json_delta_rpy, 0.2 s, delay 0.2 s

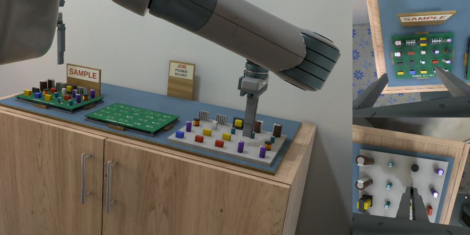R 542 -481 63, 0 1 -100, -100 10 0, 6. L 617 283 169, 0 0 -100, 0 -100 0, 128. Base. Camera -573 -622 446, 90 30 -31, 33 -94 8

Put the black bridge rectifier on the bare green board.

{"right": {"position": {"x": 2.9, "y": 43.8, "z": 3.1}, "grip": 0.03}}
